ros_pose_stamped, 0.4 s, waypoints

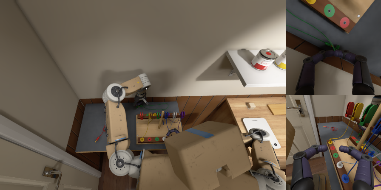R 227 89 159, 14 95 -29, 99 -14 0, 27, tips 0 -22 130, 0 22 130. L 478 287 90, 6 5 -100, -71 70 0, 0, tips 0 8 131, 0 -5 132. Base. Camera -75 182 1012, 57 9 -82, 15 -99 0
right_pose: {position: {x: 0.2273, y: 0.0894, z: 0.1586}, orientation: {x: -0.608, y: -0.527, z: -0.449, w: 0.388}}
right_gripper: {position: 0.0269}
right_thumb: {thumb_x: 0.0000, thumb_y: -0.0219, thumb_z: 0.1303}
right_index: {index_x: 0.0000, index_y: 0.0216, index_z: 0.1303}
left_pose: {position: {x: 0.4785, y: 0.2870, z: 0.0896}, orientation: {x: -0.387, y: 0.921, z: 0.013, w: 0.037}}
left_gripper: {position: 0.0000}
left_thumb: {thumb_x: 0.0000, thumb_y: 0.0080, thumb_z: 0.1307}
left_index: {index_x: 0.0000, index_y: -0.0045, index_z: 0.1315}
base: {forward: 0.0000, left: 0.0000, turn_left: 0.000}

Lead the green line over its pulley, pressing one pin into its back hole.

right_pose: {position: {x: 0.2273, y: 0.0896, z: 0.1585}, orientation: {x: -0.608, y: -0.527, z: -0.449, w: 0.388}}
right_gripper: {position: 0.0273}
right_index: {index_x: 0.0000, index_y: 0.0215, index_z: 0.1302}
left_pose: {position: {x: 0.4558, y: 0.3930, z: 0.0864}, orientation: {x: -0.153, y: 0.987, z: 0.005, w: 0.043}}
left_thumb: {thumb_x: 0.0000, thumb_y: 0.0037, thumb_z: 0.1282}
left_index: {index_x: 0.0000, index_y: 0.0020, index_z: 0.1278}
base: {forward: 0.0002, left: -0.0001, turn_left: 0.000}
